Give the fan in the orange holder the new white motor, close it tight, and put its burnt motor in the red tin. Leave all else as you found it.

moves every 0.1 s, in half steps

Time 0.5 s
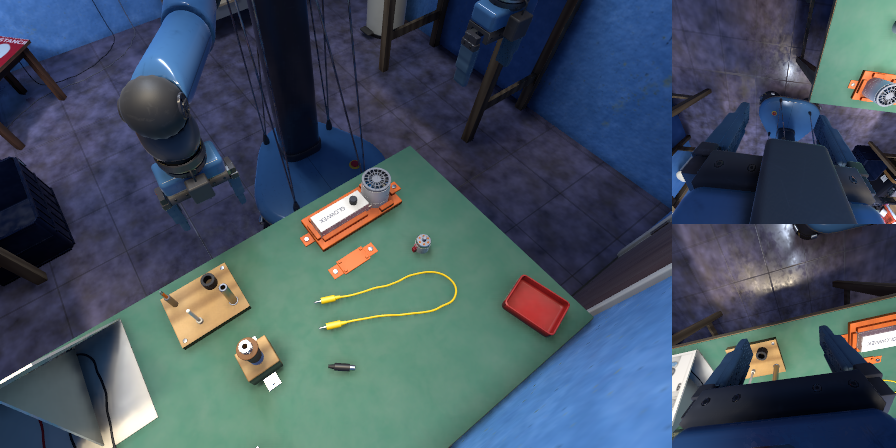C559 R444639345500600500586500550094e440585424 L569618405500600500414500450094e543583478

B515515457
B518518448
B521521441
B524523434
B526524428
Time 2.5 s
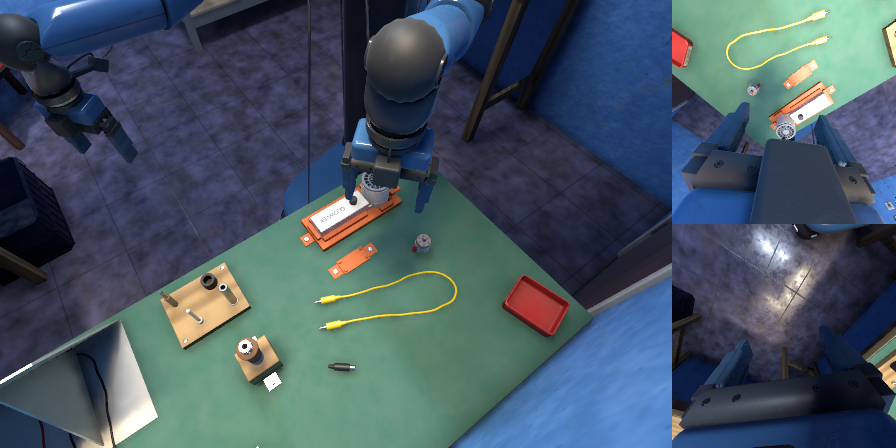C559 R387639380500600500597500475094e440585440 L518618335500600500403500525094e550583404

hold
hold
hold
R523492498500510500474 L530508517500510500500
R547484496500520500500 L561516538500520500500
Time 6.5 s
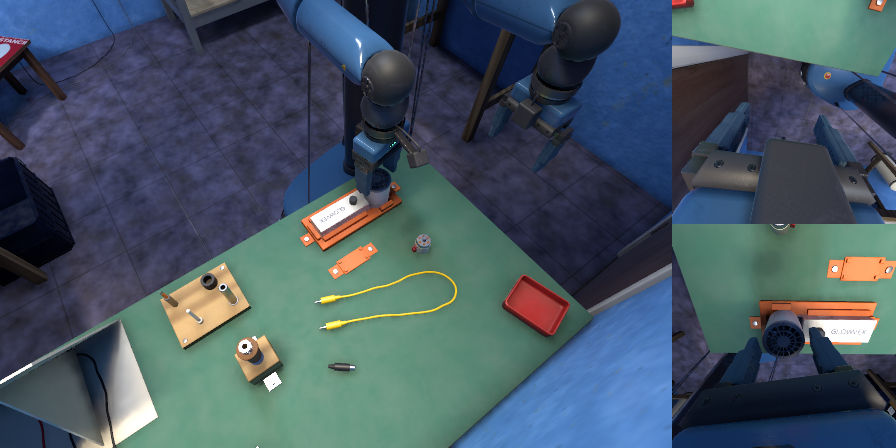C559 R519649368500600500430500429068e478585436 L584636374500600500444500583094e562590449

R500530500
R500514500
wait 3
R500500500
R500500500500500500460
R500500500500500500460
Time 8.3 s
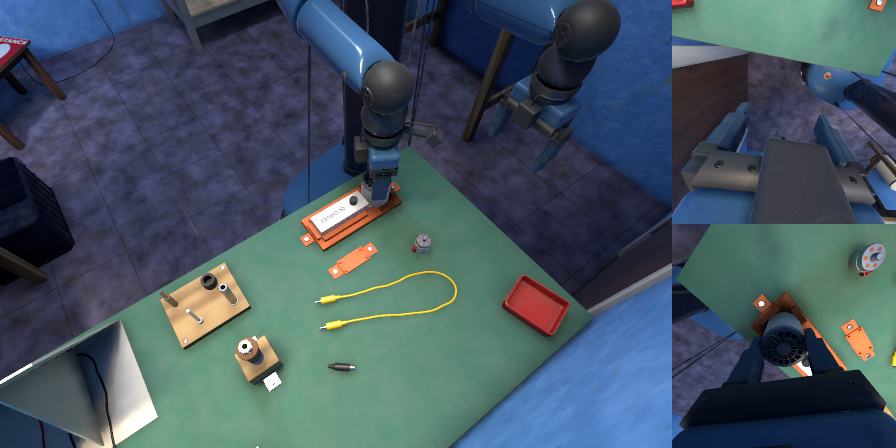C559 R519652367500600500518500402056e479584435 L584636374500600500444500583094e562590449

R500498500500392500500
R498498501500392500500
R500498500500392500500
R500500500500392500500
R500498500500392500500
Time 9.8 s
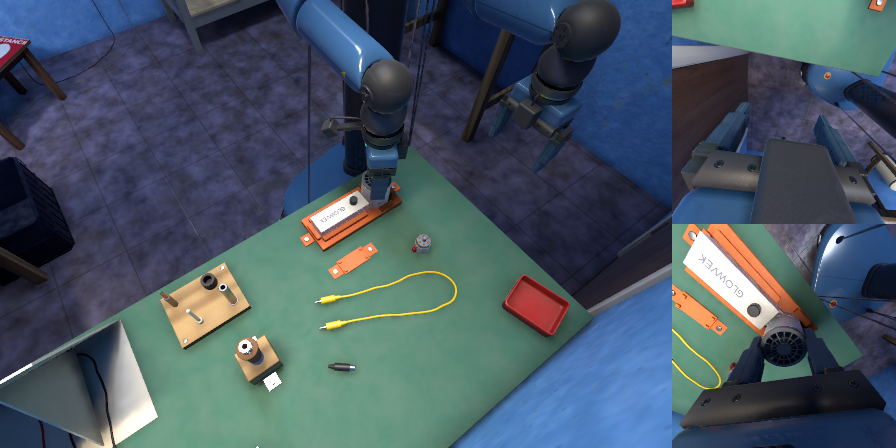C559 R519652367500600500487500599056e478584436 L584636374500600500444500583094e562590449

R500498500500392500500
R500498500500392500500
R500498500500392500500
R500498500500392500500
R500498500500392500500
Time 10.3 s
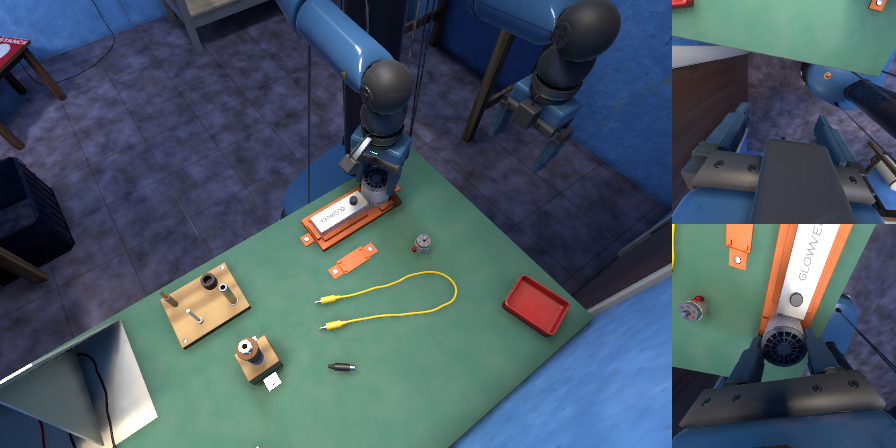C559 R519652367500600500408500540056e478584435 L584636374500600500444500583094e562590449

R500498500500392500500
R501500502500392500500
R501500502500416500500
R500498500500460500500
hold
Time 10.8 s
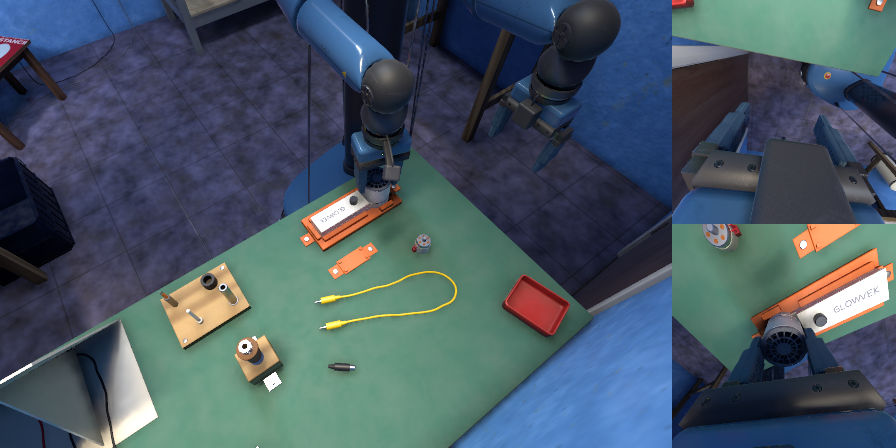C559 R519652367500600500404500472056e479584435 L584636374500600500444500583094e562590449

hold
R500500500500500500510
hold
hold
hold
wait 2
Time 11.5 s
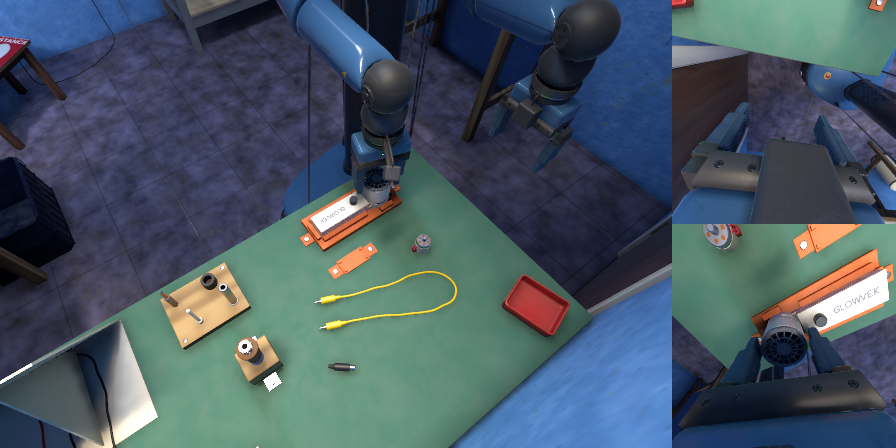C559 R519652367500600500404500472066e479584435 L584636374500600500444500583094e562590449

R500498500500508500500
R500498500500542500500
R500500500498578501500
R499500503498596501500
R499500503500598500500
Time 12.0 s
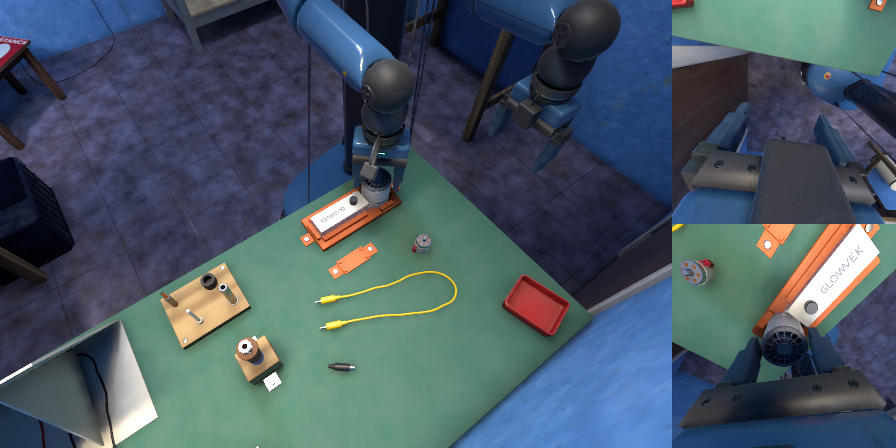C559 R519652368499600500402500522066e478584436 L584636374500600500444500583094e562590449

R500500500500598500500
R500500500500598500500
R500500500500600500500
R500498500500600500500
R500498500500598500500
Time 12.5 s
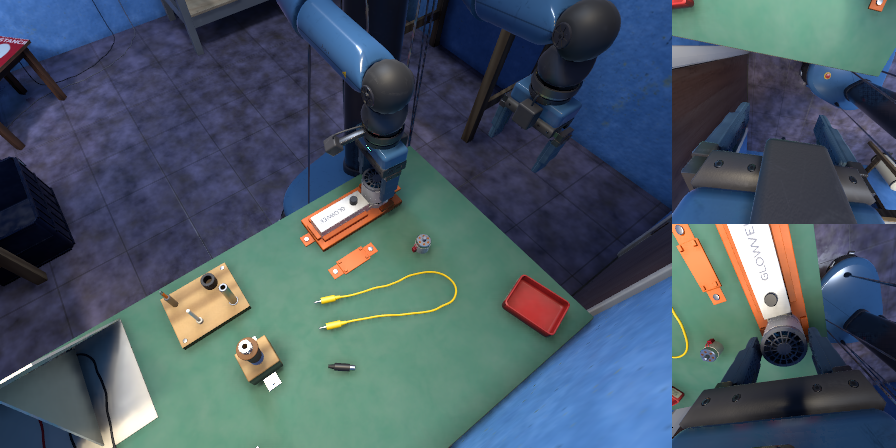C559 R519652367500600500460500592066e479584435 L584636374500600500444500583094e562590449

R500500500500598500500
R500500500500598500500
R500500500500598500500
R500500500500598500500
R500500500500600500500
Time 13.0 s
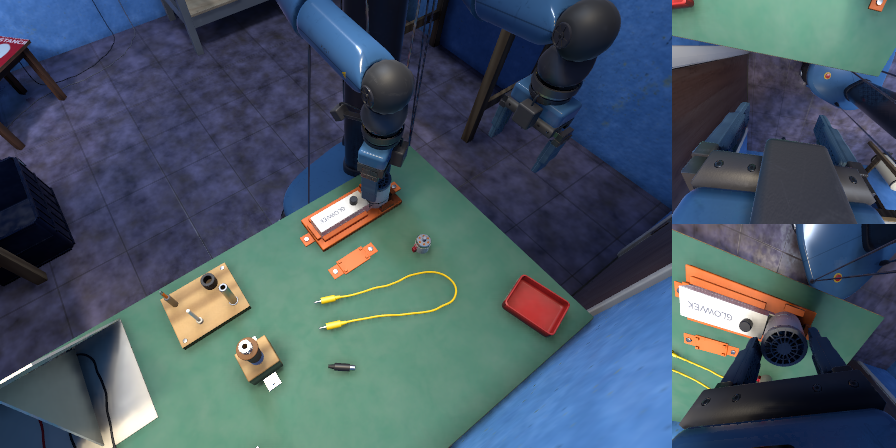C559 R519652367500600500551500586066e479584435 L584636374500600500444500583094e562590449

R500498500498598501500
R500498500498598501500
R501500502500598500500
R500500500499598498500
R500500500499598498500
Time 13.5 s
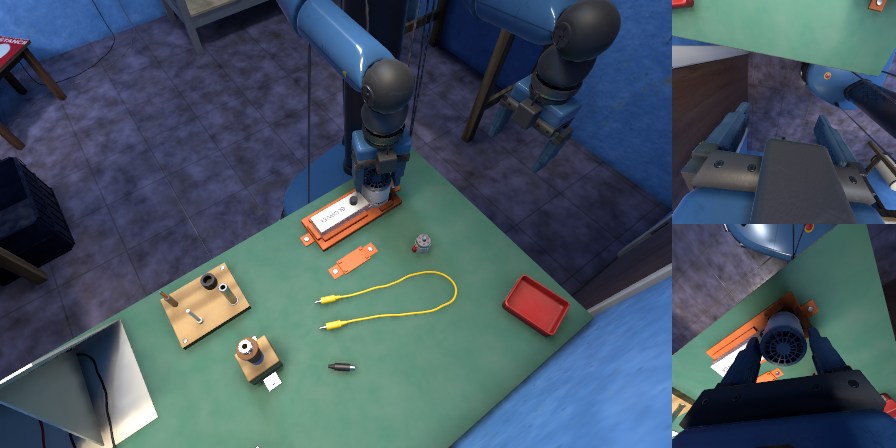C559 R519652367500600500600500509066e478584436 L584636374500600500444500583094e562590449

R498500501500600500500
R500500500500600500500
R500498500500592500500
R500498500500556500500
hold
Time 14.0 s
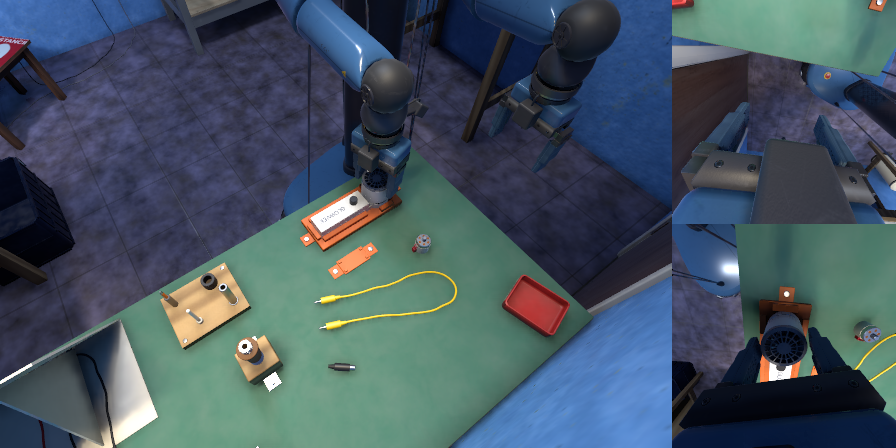C559 R519651367500600500575500434066e478584436 L584636374500600500444500583094e562590449

R500500500500502500500
hold
R500500500500500500460
R500500500500500500460
R500500500500500500460
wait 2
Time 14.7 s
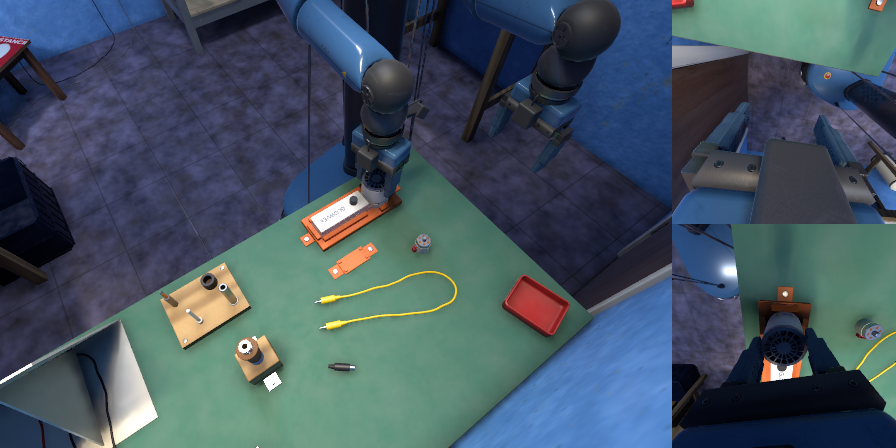C559 R519652367500600500575500433057e479584435 L584636374500600500444500583094e562590449

R500500500500500500460
R500500500500492500490
R501498502500458500490
R501498502500422500490
R500498500500404500500
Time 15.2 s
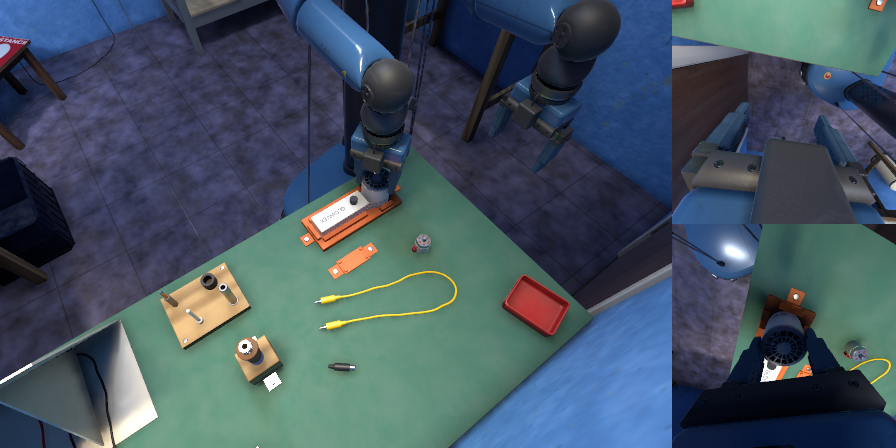C559 R519652368500600500595500468057e478584436 L584636374500600500444500583094e562590449

R500498500500402500500
R500498500500402500500
R500498500500402500500
R500498500500400500500
R500498500500400500500
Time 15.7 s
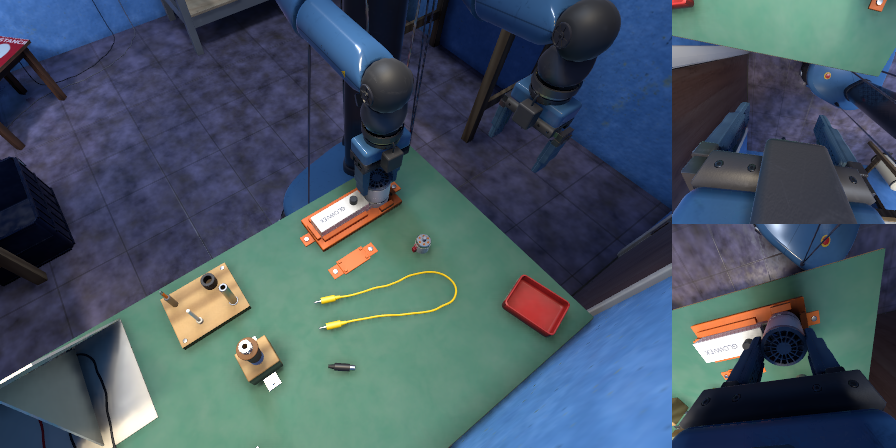C559 R519651368500600500581500559057e478585436 L584636374500600500444500583094e562590449

R500498500500402500500
R500498500500402500500
R500498500500402500500
R500498500500400500500
R500498500500400500500
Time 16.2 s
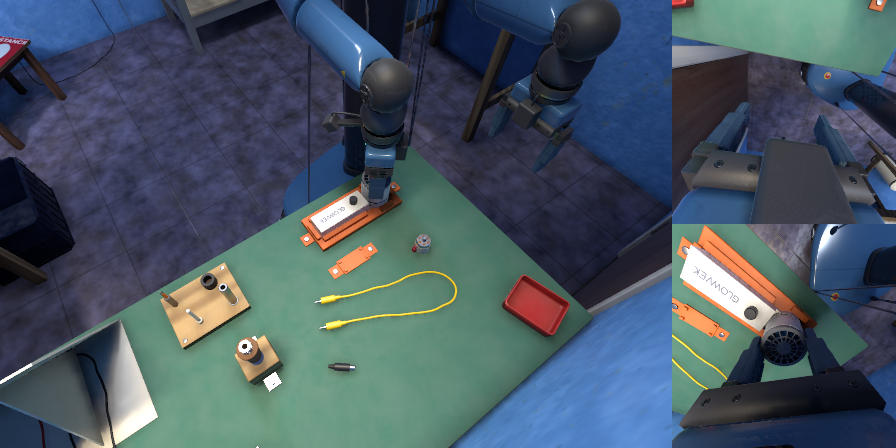C559 R519651368500600500500500600057e478584436 L584636374500600500444500583094e562590449

R500500500500402500500
R500500500498402501500
R500498500498402501500
R500498500500402500500
R500498500501400502500
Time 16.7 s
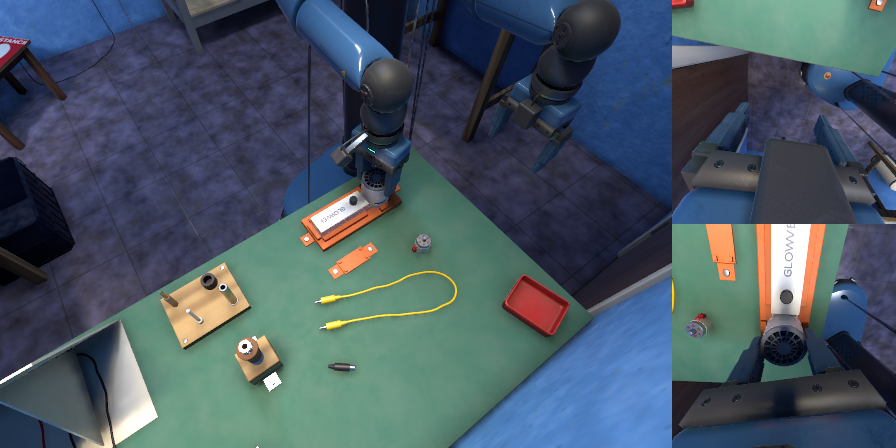C559 R519651368500600500419500559057e478584436 L584636374500600500444500583094e562590449

R500498500500400500500
R500498500500402500500
R500498500498402501500
R500496500498408501500
R500482500500444500500
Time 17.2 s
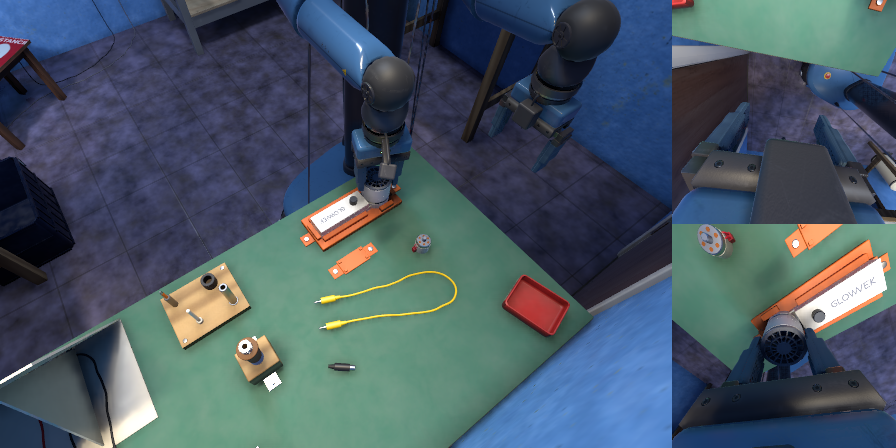C559 R519650368499600500403499475057e478584436 L584636374500600500444500583094e562590449

R500464500500480500500
R500456500
R500458500
R500466500
R500476500
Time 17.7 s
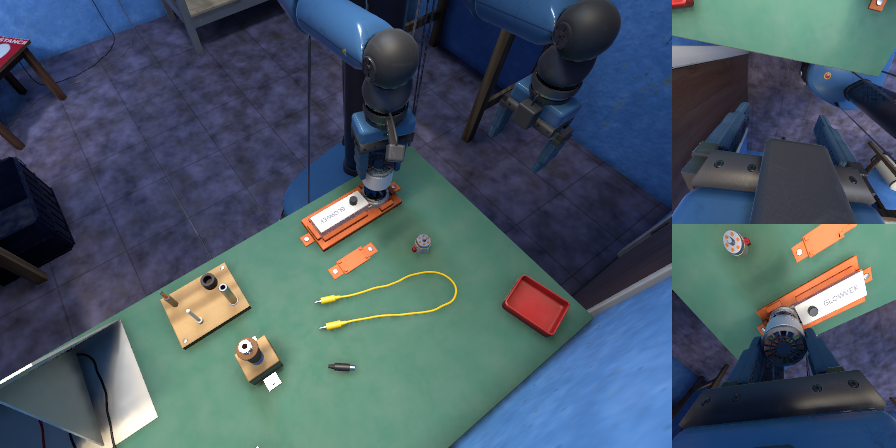C559 R519640368500600500404499472057e478585436 L584636374500600500444500583094e562590449

R500488500
R500496500
hold
hold
R466498483500510500500 L468502497500500500474
R431496465500520500500 L431502494
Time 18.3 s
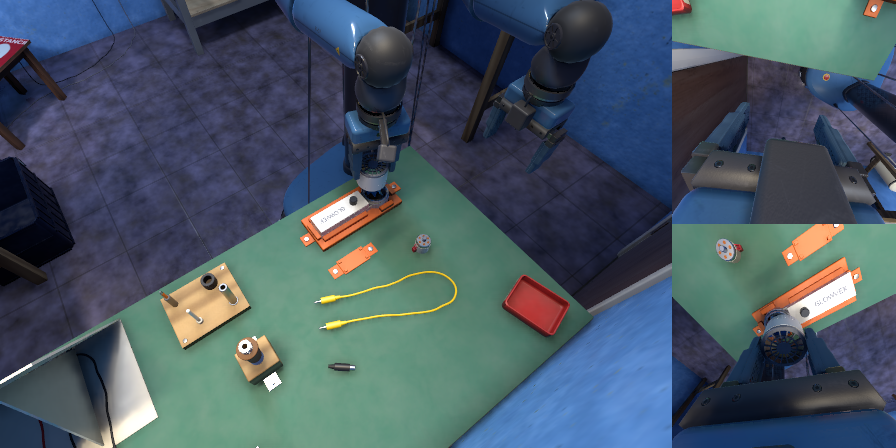C559 R514639365499600500403499477057e477585436 L579636373500600500444500583094e563590450

R412496457502526499500 L410502490
R403496452500528500500 L398504489
R400494449500528500500 L394506489
R401494451500528500500 L397504490
R401496451498528501500 L397504490
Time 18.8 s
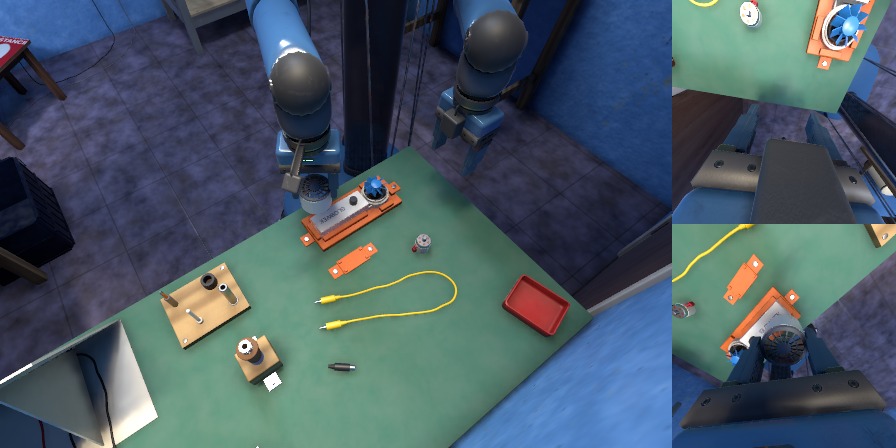C559 R487638352501600500400501503057e470584430 L552637370501600500444500583068e567590449

R405494451499526503500 L397504490501498502500
R414494456501524502500 L394504489
R425496462500522500500 L396508488
R443498471498516501500 L403524489
R460496481498510501500 L417542492
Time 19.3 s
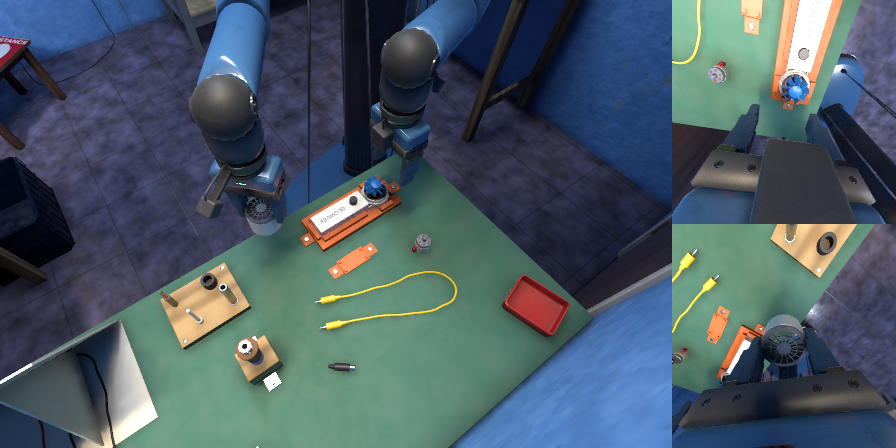C559 R467637341500600500403500523057e464580421 L524642367501600500444500583068e565591437

R481496491500506500500 L450556496498500501500
L479560498
L496548500
L500532500
L500516500
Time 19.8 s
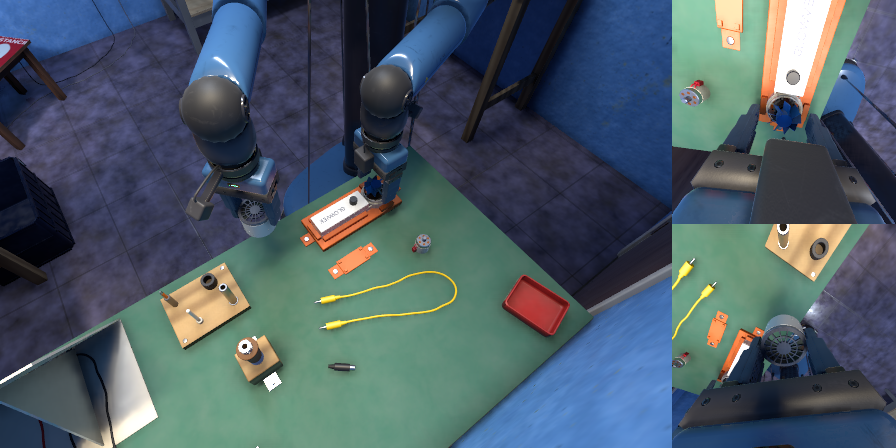C559 R466636341500600500403500525057e463579420 L519654367500600500443500582068e563591434

hold
L500500500
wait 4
R501500502
hold
hold
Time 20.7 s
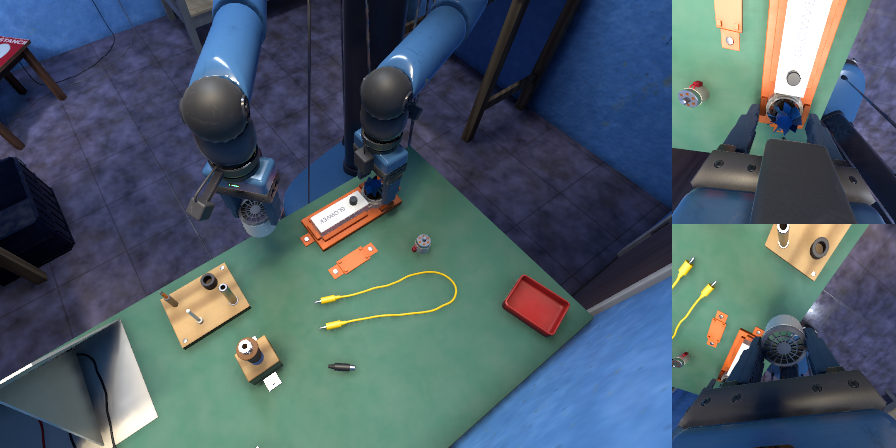C559 R466637341500600500403500524057e463580421 L519654367500600500443500583068e563591434

R500498500
hold
L500500500500500500474
hold
hold
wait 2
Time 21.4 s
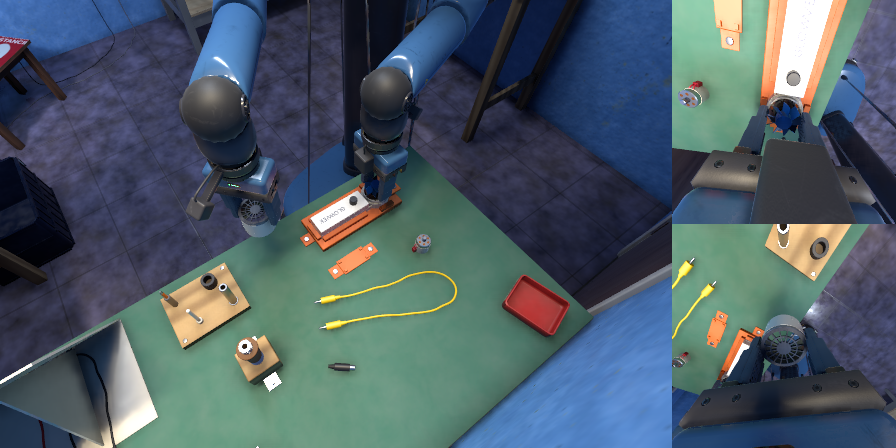C559 R466636341500600500403500524057e463580420 L519655367500600500443500583045e563591434

hold
L501484502
L503458501
L523448496
L559456489
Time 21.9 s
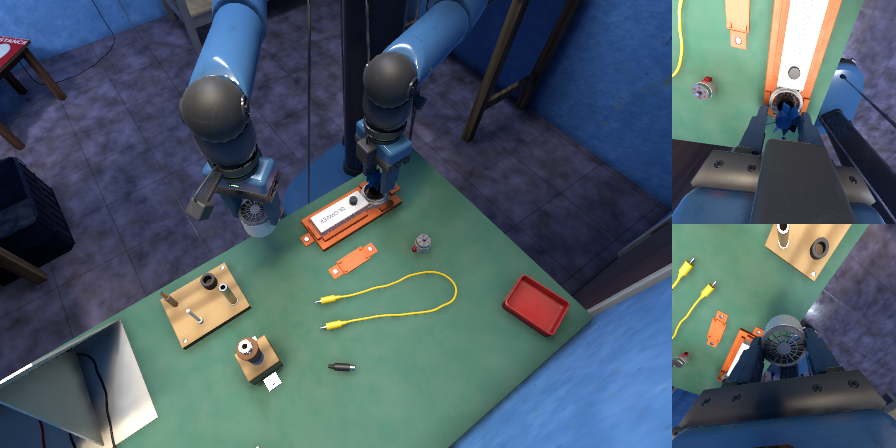C559 R465637341500600500403500524057e463580420 L521647367500600499444501583045e564591435

L587480484
L600508483
L590540485
L567568487
L541578493
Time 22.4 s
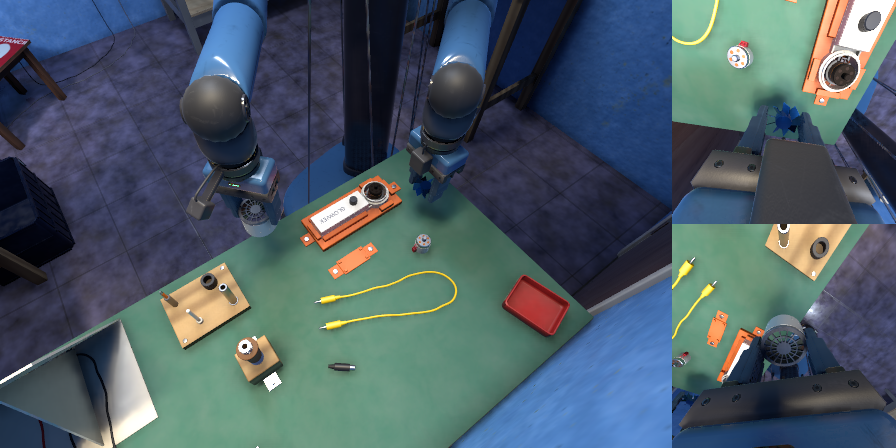C559 R466636341500600500403500524057e463580420 L544653362500600500443500582045e566591439

L516570497500500500500
L503552501
L500534500
L500518500
L500506500
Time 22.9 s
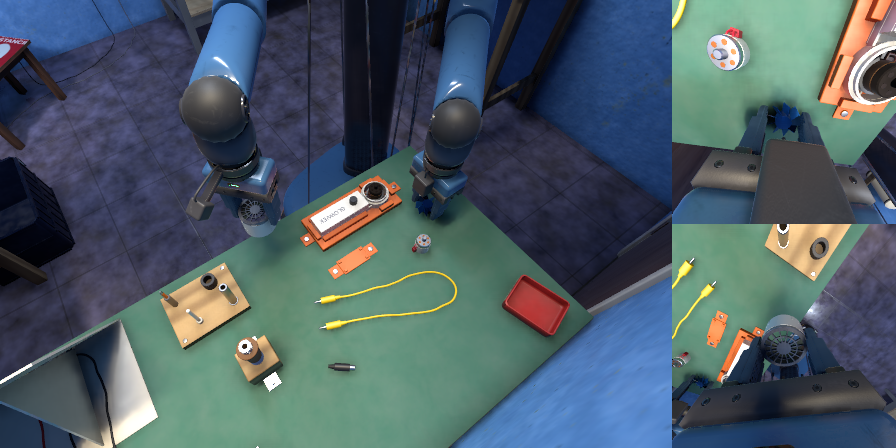C559 R466636341500600500403500524057e463580420 L546666362500600500443500582045e566591438

hold
hold
L500500500500500500513
hold
hold
hold
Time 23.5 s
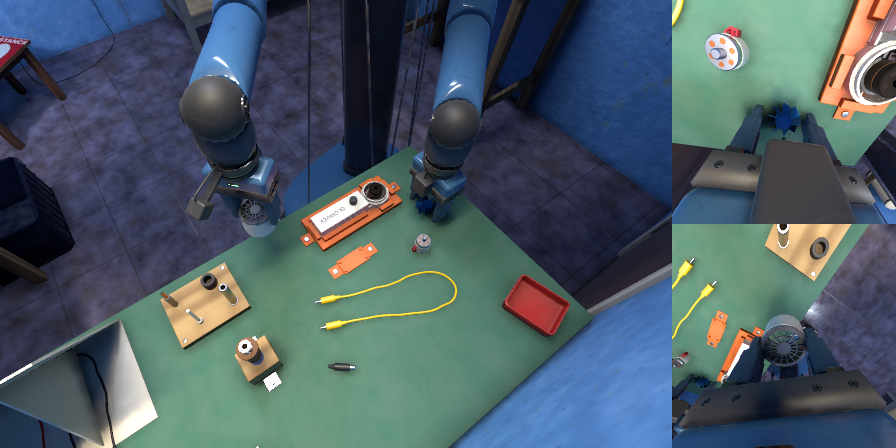C559 R466636341500600500403500524057e463580420 L546666362500600500443500582058e566591438

hold
hold
L498496501
L498476501
L498452501
L486430504
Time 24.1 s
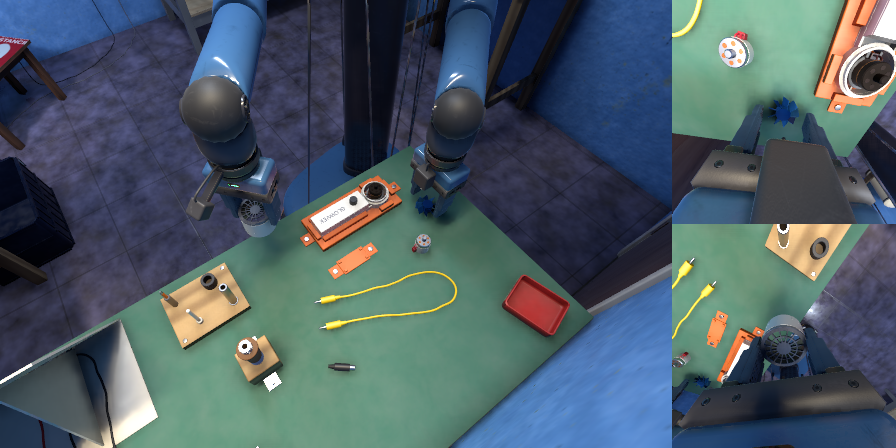C559 R466637341500600500403500524057e463580420 L546658362500600500443500582058e566591439

L468422508
L441440511
L417466516
L407488518
L411506516
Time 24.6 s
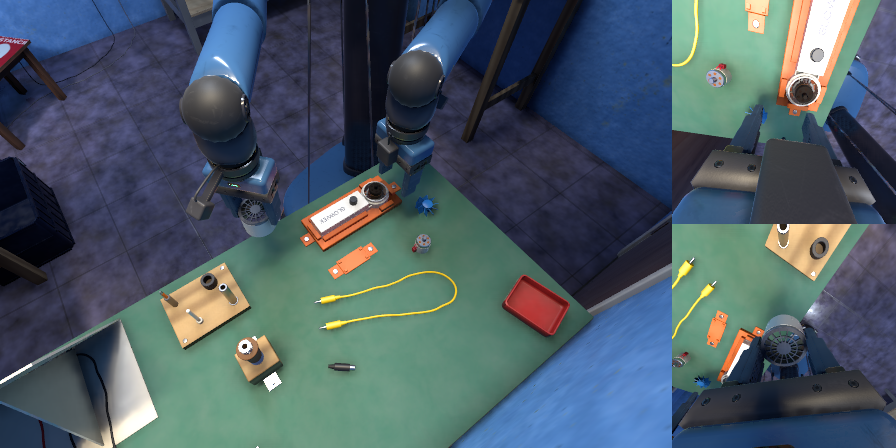C559 R466636341500600500403500524057e463580420 L526648366500600500443500582058e565591437

L438528513
L466544507
L486542504
L496530502
L500516500
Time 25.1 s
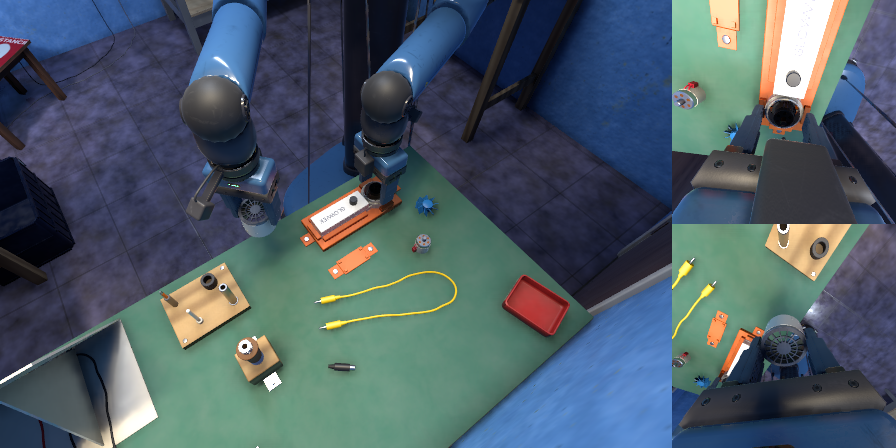C559 R466636341500600500403500524057e463580420 L519657367500600500443500582058e563591434

L500504500
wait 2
L501500502500500500460
L501500502500500500460
L500500500500500500460
hold
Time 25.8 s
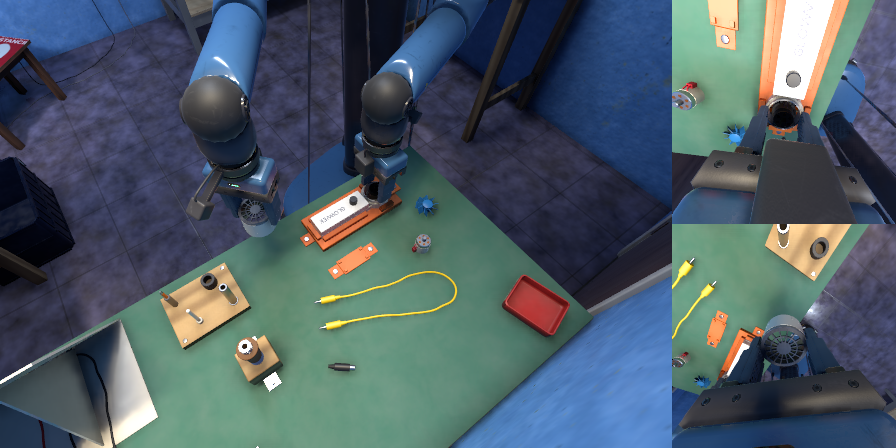C559 R466636341500600500403500524057e463580420 L519657367500600500443500582037e563591434

L500498500500500500460
L500498500500500500471
L500494500
L500474500
L502448499
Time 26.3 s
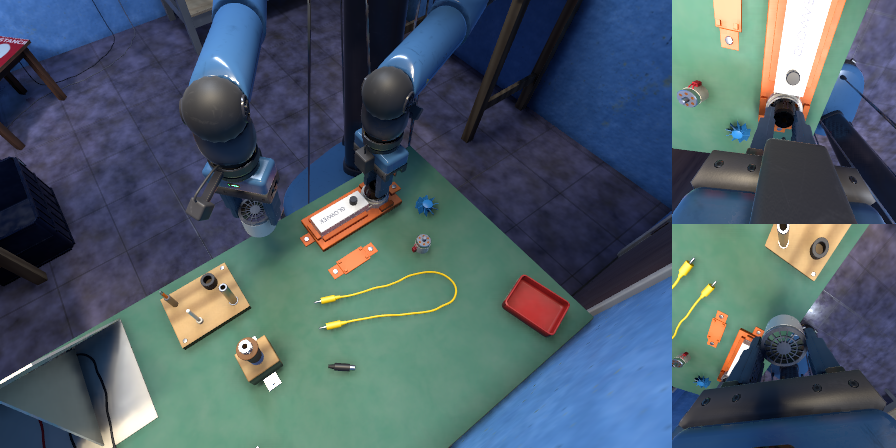C559 R466637341500600500403500524057e463580420 L519653367500600500443500582027e563591434

L510424493500494500500
L522418481500486500500
L545444460502470499500
L567476441501454497500
L579492431499448498500
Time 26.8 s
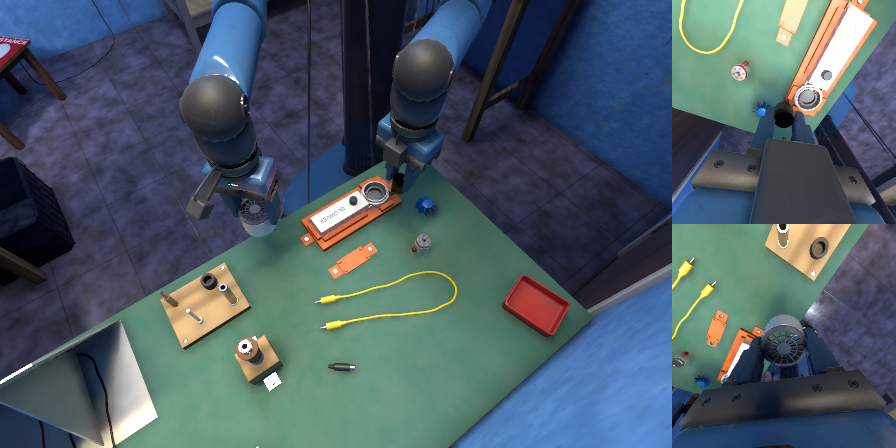C559 R465636341500600500403500524057e463580421 L531639357500600500423500564027e562590431

L580498430499448498500
L580500430500448500500
L580500430499448498500
L580500430499448498500
L578500429499448498500
